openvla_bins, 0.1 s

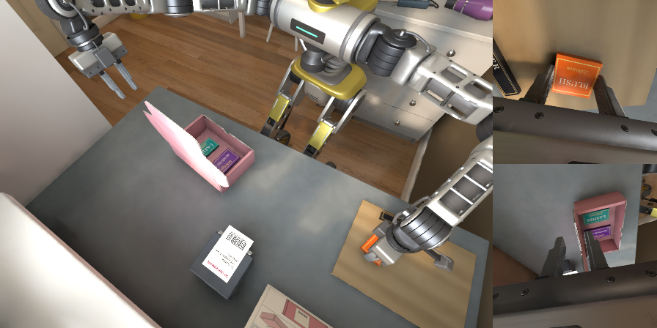R -316 -198 635, 28 60 74, 65 -69 31, 29. L 344 223 633, 5 49 87, -79 55 -27, 57. Base. Camera 1459, -5 -49 -87

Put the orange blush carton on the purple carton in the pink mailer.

128 128 128 128 128 128 68 127 125 123 128 128 128 120 128 128 128
